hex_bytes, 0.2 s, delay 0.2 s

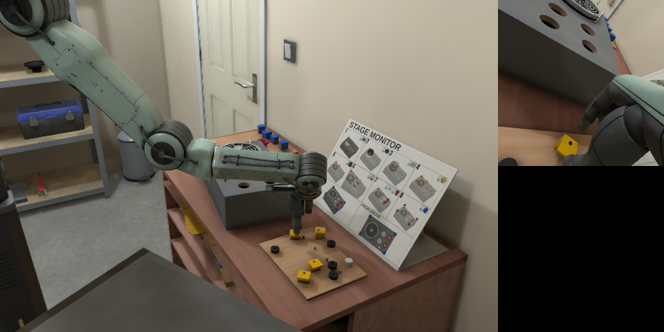R 123 682 1005, 0 100 0, 2 0 100, 24, tips 19 26 149, 20 86 150, 8 52 89, -13 48 80. Base. Camera 747, -1 45 90, 100 2 0

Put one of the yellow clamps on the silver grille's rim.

8037F188C800800800CAB800800800800800800800800800800800800800800800
